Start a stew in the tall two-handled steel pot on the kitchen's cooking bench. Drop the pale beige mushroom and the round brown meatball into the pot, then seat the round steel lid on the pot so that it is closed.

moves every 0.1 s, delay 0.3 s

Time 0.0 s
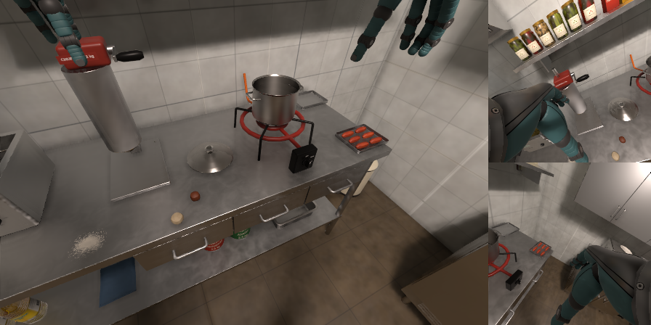C544 R559524341495599512591499542096t515488623i521606624m504606625r487607622e599506264 L439522334507599509556504417096t515512623i521394624m504394625r487393622e430521233

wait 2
Ri501500500r500489501
Ri502500500m501500500r500458494
Ri502500500m502500500r502437467
Rm502500500r503450448
Rr502478458
Rr501496480
Rr500499493
Rr500500495
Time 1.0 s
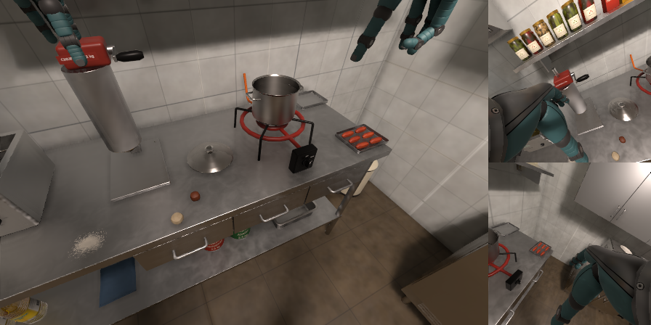C544 R559524341495599512591499542096t515488623i523605624m506606625r489543590e599506264 L439522334506599509556504417096t515512623i521394624m504394625r487393622e430521233

Rr500501496
R500502501500500502500
R500506503501500504500
R499510505501501506500e506503500
R498514507501501509500e507503499
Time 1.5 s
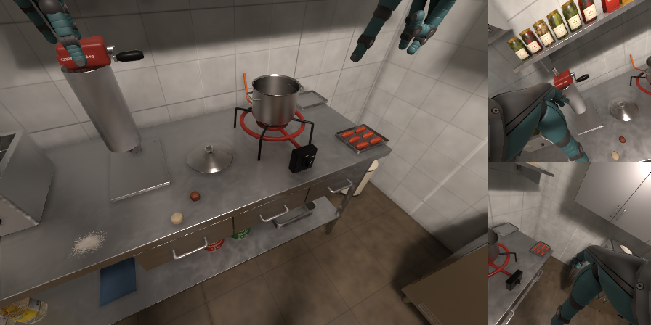C544 R559524341495599512591499542096t515488623i523606624m506606625r490540567e599506264 L439522334506599509556504417096t515512623i521394624m504394625r487393622e430521233

R497517509501501512500e510504499
R496521510501502516500e514507500
R495525510501504519500e517509500
R493527510501505522500e519511500
R490529510500506525500e520512500
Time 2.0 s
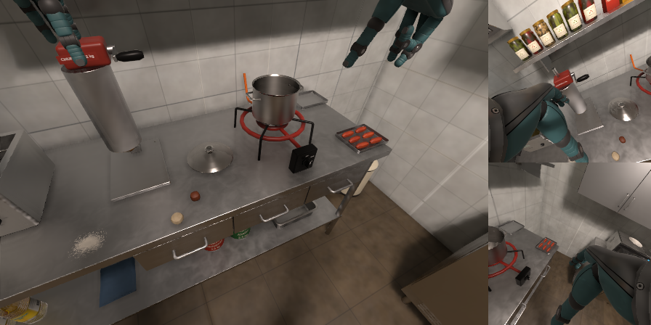C544 R558530344483598513590510542096t515488623i523606624m506606625r490540566e603508264 L439522334506599509556504417096t515512623i521394624m504394625r487393622e430521233

R487530509498508529500e522514500
R485530508497511532500e523517500
R483529507495513535500e524519500
R481527506493516537500e525521500
R480525505490519540500e525523500
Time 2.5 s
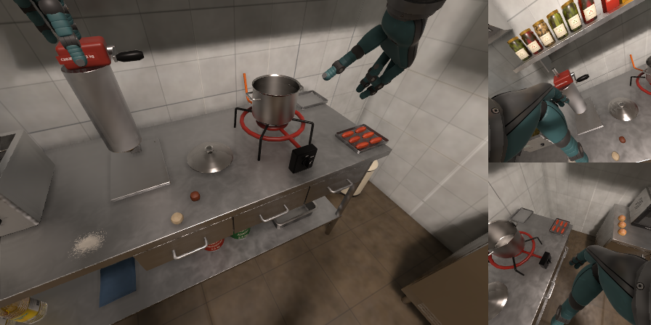C544 R552543349447583517582546533096t515488623i523606624m506606625r490540566e612514264 L439522334506599509556504417096t515512623i521394624m504394625r487393622e430521233

R480522504487521542500e525526499
R481520504483523543500e525529500
R484517505479526545500e524531501
R487516507475528546500e523533500
R491517508471529546500e521536501
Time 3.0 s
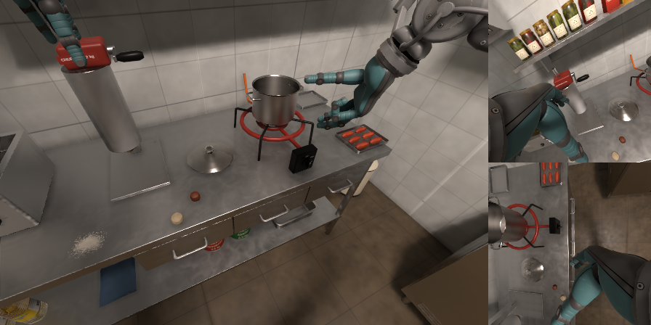C544 R540555353412537531540592504096t515488623i523606624m506606625r490540566e624525263 L439522334506599509556504417096t515512623i521394624m504394625r487393622e430521233

R494520508467529545500e519537501
R497524509463530544500
R500530508460530543500
R502537506457530542500
R502544501455529541500
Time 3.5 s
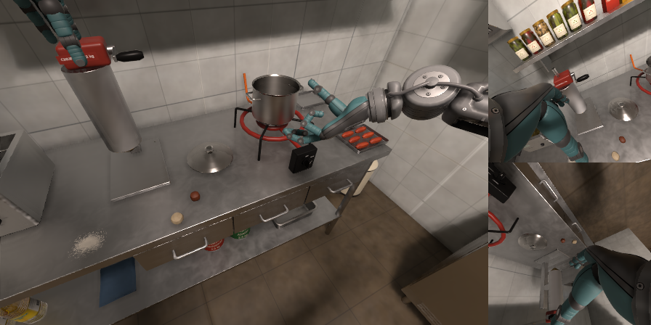C544 R535562358427491568455581462096t515488623i523606624m506606625r490540566e635541264 L439522334507599509556504417096t515512623i521394624m504394625r487393622e430521233

R501550497453528539500
R499554493453527537500
R496555489453527535500
R492552484454526534500
R489548481456524533500e495539505
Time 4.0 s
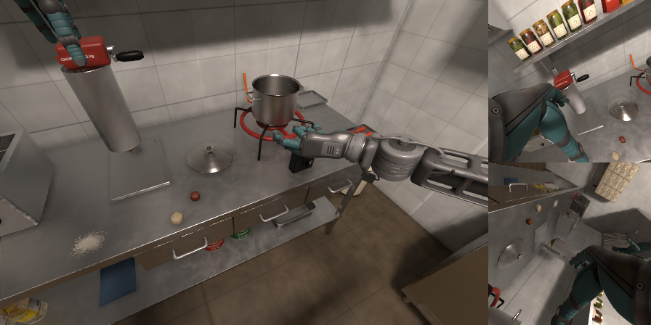C544 R537583361472520594404494473096t515488623i523606624m506606625r490540566e641562265 L439522334506599509556504417096t515512623i521394624m504394625r487393622e430521233

R486543479459523531500e493539505
R483538477462522528500e490539506
R480534474465521525500e488537506
R479531472467519522500e486534506
R479527471469518520500e486530506
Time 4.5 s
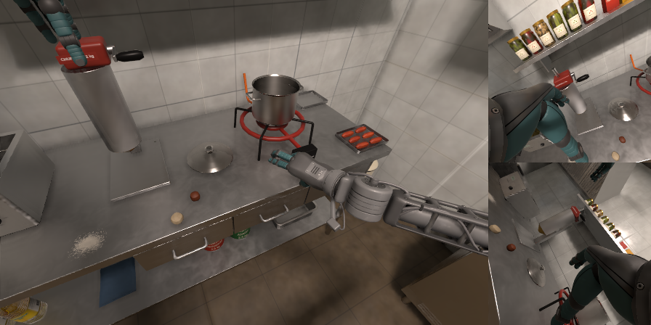C544 R532611352479573565429443541096t515488623i523606624m506606625r490540566e640584267 L439522334506599509556504417096t515512623i521394624m504394625r487393622e430521233

R479523471472516517500e485527506
R480519471475515515500e485525505
R482515472478513512500e486522504
R484513474480512510500e486519505
R486511477483510508500e487516504
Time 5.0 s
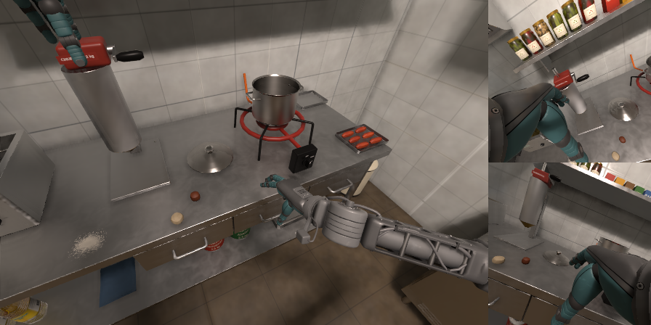C544 R521627336462588526471461588096t515488623i523606624m506606625r490540566e633601270 L439522334506599509556504417096t515512623i521394624m504394625r487393622e430521233

R488508480485509506500e489513504
R491506483488507505500e490509503
R493505487491505503500e493508502
R495503491494503502500e495506502
R496501495497502501500e497503502
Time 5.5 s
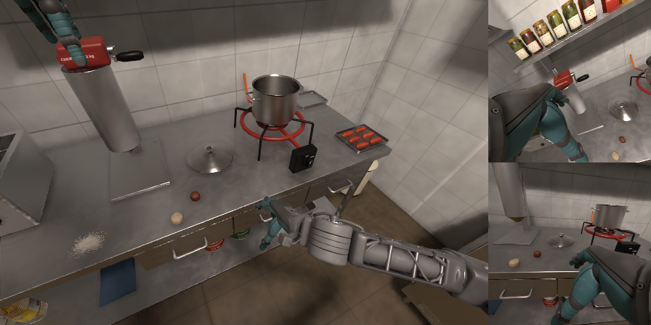C544 R513633323449586506495490599096t515488623i523606624m506606625r490540566e626610272 L439522334506599509556504417096t515512623i521394624m504394625r487393622e430521233

Re499501501
hold
hold
hold
B503500503
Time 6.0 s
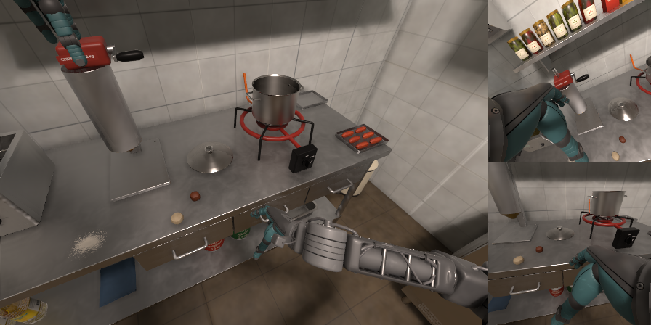C544 R510634318446584501501500600096t515488623i523606624m506606625r490540566e624612273 L439522334506599509556504417096t515512623i521394624m504394625r487393622e430521233

B513500510
B528500521
B543500532
B554499542
B561497547
R500500500 B563495550
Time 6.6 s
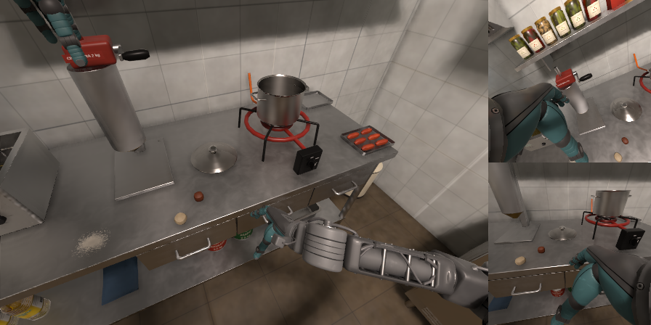C545 R510635318446584501501500600096t515488623i523606624m506606625r490540566e624612274 L439523334507599509556504417096t515512623i521394624m504394625r487393622e429521233

B562493549
B556492545
B548491538
B535492529
B522495519
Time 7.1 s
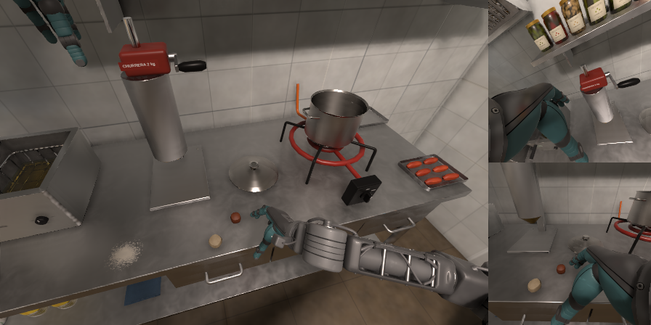C544 R510634318446584501501500600096t515488623i523606624m506606625r490540566e624613273 L439522334507599509556504417096t515512623i521394624m504394625r487393622e430521232

hold
hold
hold
hold
hold
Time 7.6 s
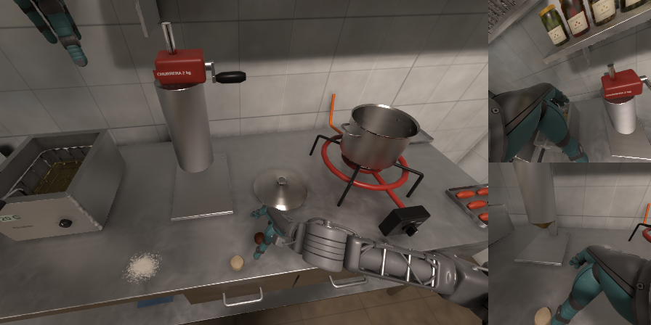C544 R510634318446584501501500600096t515488623i523606624m506606625r490540566e624613273 L439522334507599509556504417096t515512623i521394624m504394625r487393622e430521232

hold
hold
R499501502t500508501i500489501m500492500
R496504506t500512501i500485501m500488500
R491509510t500513501i501487500m500488500
